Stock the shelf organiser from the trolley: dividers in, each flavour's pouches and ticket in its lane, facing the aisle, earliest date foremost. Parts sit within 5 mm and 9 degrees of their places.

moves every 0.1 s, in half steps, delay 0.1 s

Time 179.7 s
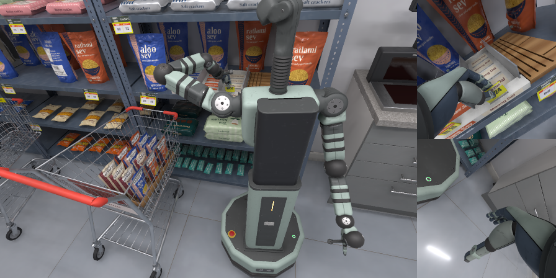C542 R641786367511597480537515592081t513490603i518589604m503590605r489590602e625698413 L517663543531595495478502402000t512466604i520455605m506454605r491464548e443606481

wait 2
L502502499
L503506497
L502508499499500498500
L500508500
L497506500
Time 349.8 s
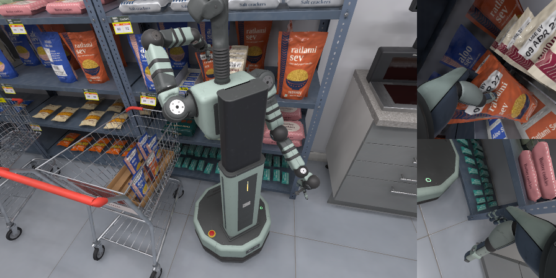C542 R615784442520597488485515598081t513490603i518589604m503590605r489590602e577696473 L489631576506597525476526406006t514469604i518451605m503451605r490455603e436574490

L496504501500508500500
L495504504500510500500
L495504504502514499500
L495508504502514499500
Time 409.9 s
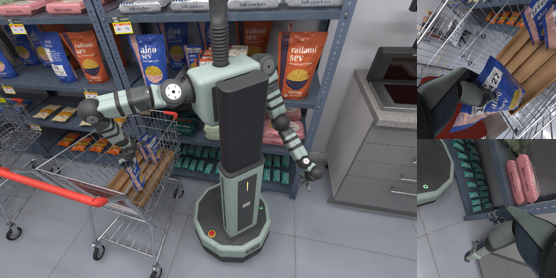C542 R614765442520597488485515598081t513490603i518589604m503590605r489590602e577677473 L380720451517598494593482468006t513470604i518451605m503450605r489455602e385598426

L503398500504500507500e518396553
L502404499502500509500
L502416499502500509500e529422538
L503438500502502506500e524444542
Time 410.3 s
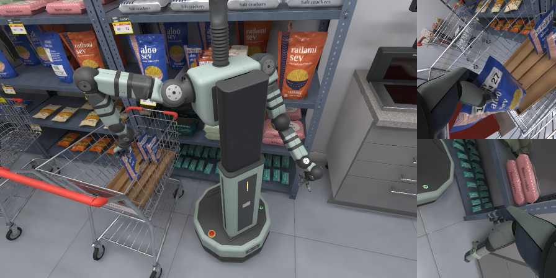C542 R614765442520597488485515598081t513490603i518589604m503590605r489590602e577677472 L379699452511599496594488468006t513469604i518451605m503450605r489455602e390577436

L503462500503502503500e516466528
L503482500501500502500
hold
hold
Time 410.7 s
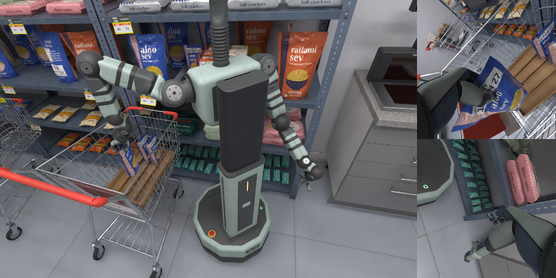C542 R614765442520597488485515598081t513490603i518589604m503590605r489590602e577677473 L379692452509600498594491467006t513469604i518451605m503450605r489455602e392572440

hold
hold
hold
hold
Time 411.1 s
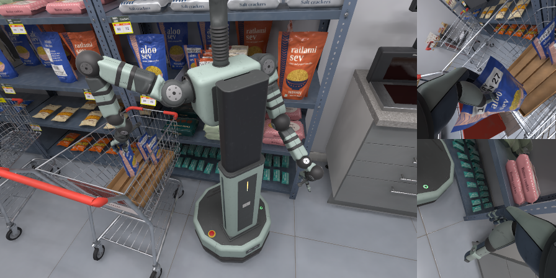C542 R614765442520597488485515598081t513490603i518589604m503590605r489590602e577677473 L379692451509600498594491467006t513469604i518451605m503450605r489455602e392573440

hold
L498498510
L497498521500502503500
L492498538501502504500
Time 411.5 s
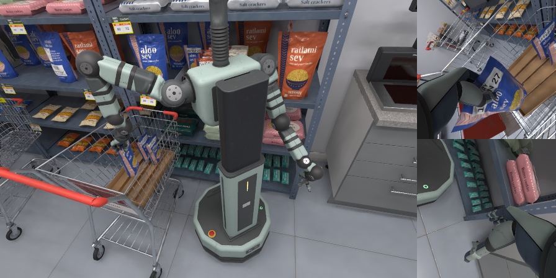C542 R614765442520597488485515598081t513490603i518589604m503590605r489590602e577677473 L379692453509600498594491467006t513469604i518451605m503450605r489455602e392572441

L490498550502502506500
L486496568504504507500
L489492584504506507500
L494486596504510507500e510496559
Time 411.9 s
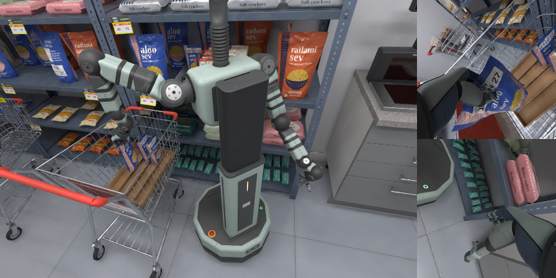C542 R614765442520597488485515598081t513490603i518589604m503590605r489590602e577677473 L376692465504600499594496465006t513469604i518451605m503450605r489455602e392573450

L500480604503514510500e515492563
L507474606503516510500
L516468604505520509500
L525460599506524508500
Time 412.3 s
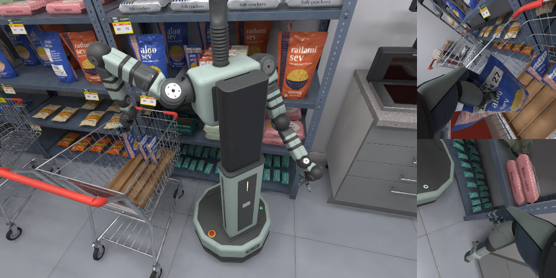C542 R614765442520597488485515598081t513490603i518589604m503590605r489590602e577677473 L375688487497600502589503455006t513469604i518451605m503450605r489455602e396570464

L531454594505526506500
L539450587505528506500
L545446585505530506500
L551442580505532506500
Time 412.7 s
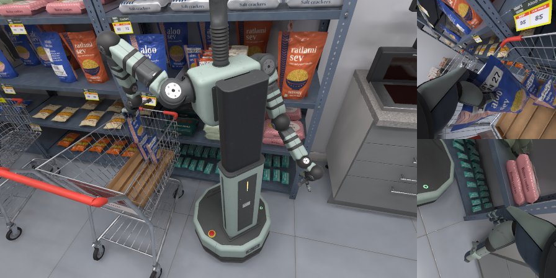C542 R614765442520597488485515598081t513490603i518589604m503590605r489590602e577677473 L382678507493600507578509439006t513469604i518451605m503450605r489455602e405563471

L554440575504534505500
L559438571504536505500
L562436568505536503500
L564436564505536503500
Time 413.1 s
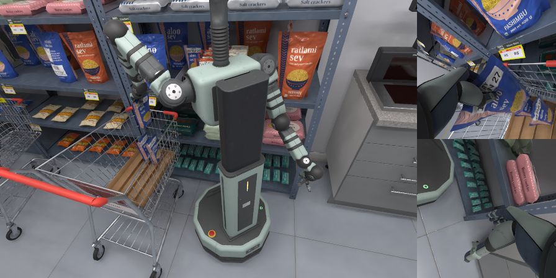C542 R614765442520597488485515598081t513490603i518589604m503590605r489590602e577677473 L393665524492599512560514421006t513469604i518451605m503450605r489455602e414555471

L566436557505536503500e527472480
L570436551505536503500e524474475
L573434544504536502500e525474474
L576432538506538501500e527474473
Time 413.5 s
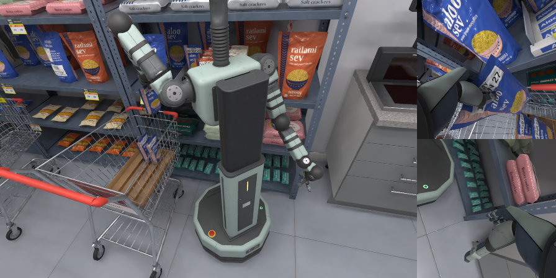C542 R614765442520597488485515598081t513490603i518589604m503590605r489590602e577677473 L407652536494598517536519409006t513469604i518451605m503450605r489455602e420549466

L579432536506538501500e524478472
L581434532506538501500e522482474
L581432532506538501500
L581434535504538499500
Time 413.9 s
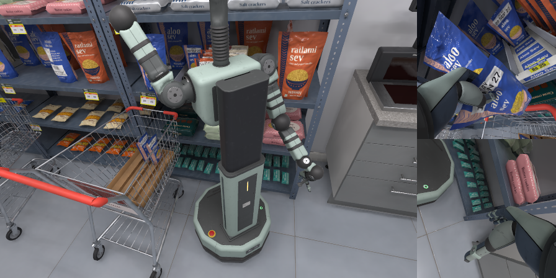C542 R614766442520597488485515598081t513490603i518589604m503590605r489590602e577677473 L425637545499597523509523403006t513469604i518451605m503450605r489455602e425544461

L579438539503536500500
L572446547503532500500
L564456556504526499500
L555468566503520500500
